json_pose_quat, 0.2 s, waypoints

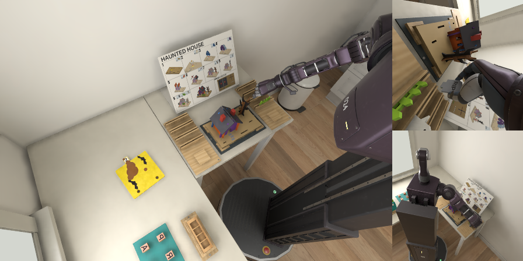R 269 -426 94, 43 -33 -84, 63 78 1, 17, tips 13 19 104, 12 59 105, 5 38 53, -9 35 48, -18 35 43. Base. Camera 362 359 921, 14 -49 -86, -95 -32 3
{"arm": {"position": [0.269, -0.426, 0.094], "rotation": [0.266, 0.320, 0.905, -0.089], "gripper": 0.017, "thumb": [0.013, 0.019, 0.104], "index": [0.012, 0.059, 0.105], "middle": [0.005, 0.038, 0.053], "ring": [-0.009, 0.035, 0.048], "little": [-0.018, 0.035, 0.043]}, "base": [0.000, 0.000, 0.000]}

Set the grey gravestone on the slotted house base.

{"arm": {"position": [0.257, -0.376, 0.117], "rotation": [0.243, 0.319, 0.914, -0.063], "gripper": 0.002, "thumb": [0.017, 0.058, 0.086], "index": [0.020, 0.019, 0.083], "ring": [-0.009, 0.035, 0.047], "little": [-0.018, 0.034, 0.043]}}
